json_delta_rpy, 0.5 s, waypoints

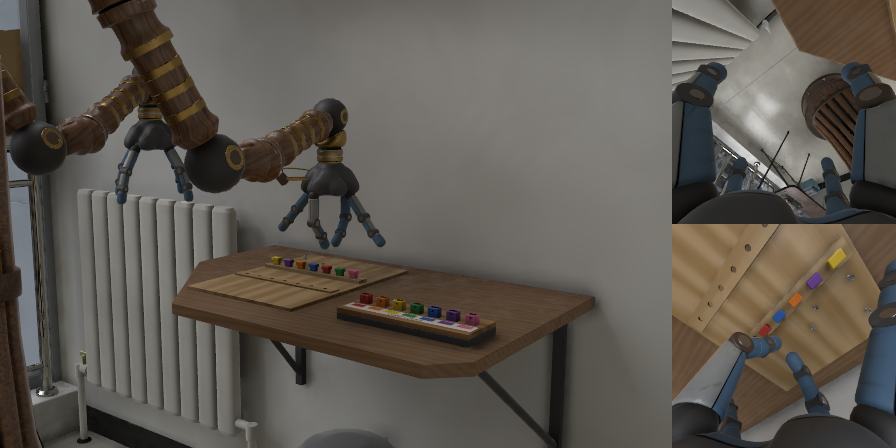R 653 -384 85, -1 -1 -100, 98 -17 -1, 16, tips 0 -18 179, 146 0 157, 0 18 179, -141 0 162. L 592 85 175, 0 0 -100, 0 -100 0, 195, tips 0 110 179, 110 0 179, 0 -110 179, -110 0 179. Camera -939 -1261 432, 87 47 -17, 48 -88 0

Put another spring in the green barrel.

{"right": {"position": {"x": 38.4, "y": 40.4, "z": -16.3}, "rotation": {"roll": 0.2, "pitch": -0.3, "yaw": 0.2}, "thumb": {"thumb_x": 0.0, "thumb_y": -0.1, "thumb_z": 0.0}, "index": {"index_x": -0.9, "index_y": 0.0, "index_z": 0.1}, "middle": {"middle_x": 0.0, "middle_y": 0.1, "middle_z": 0.0}, "ring": {"ring_x": -4.9, "ring_y": 0.0, "ring_z": -4.6}}, "left": {"position": {"x": 0.2, "y": 0.7, "z": 0.1}}}
